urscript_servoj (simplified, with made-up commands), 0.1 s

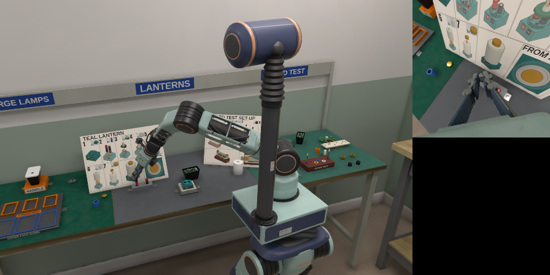R joints -70 61 -48 90 -86 -32 -69, 578 445 84, 43 37 -83, 66 -75 0, 11. Torso joints 376. Base. Camera -801 632 907, 84 -34 -42, -39 -92 -2
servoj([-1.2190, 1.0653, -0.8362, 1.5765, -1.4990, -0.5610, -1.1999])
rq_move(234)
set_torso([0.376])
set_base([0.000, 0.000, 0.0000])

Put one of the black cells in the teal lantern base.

servoj([-1.2497, 0.9914, -0.8755, 1.6297, -1.5688, -0.5749, -1.1545])
rq_move(255)
